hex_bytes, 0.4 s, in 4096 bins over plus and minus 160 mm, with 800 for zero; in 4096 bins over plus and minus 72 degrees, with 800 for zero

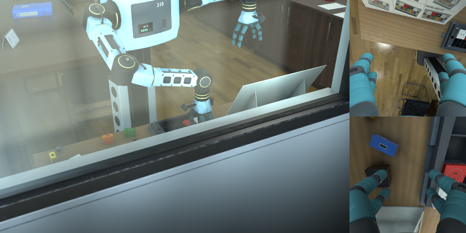R 85 894 1434, -1 100 1, -48 -1 88, 68, tips 19 -41 131, 19 42 131, -19 42 131, -19 -41 131. L 303 628 1723, 0 100 0, -81 0 -59, 112, tips 19 66 131, 19 -66 131, -19 -66 131, -19 66 131. Base. Camera 966, -1 51 86, 100 3 0

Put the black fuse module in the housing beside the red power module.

7C45A08B47FC8057E16638008008008008008008008008008008008008067FD803800800800000800800800800800800800800800800800800800800800
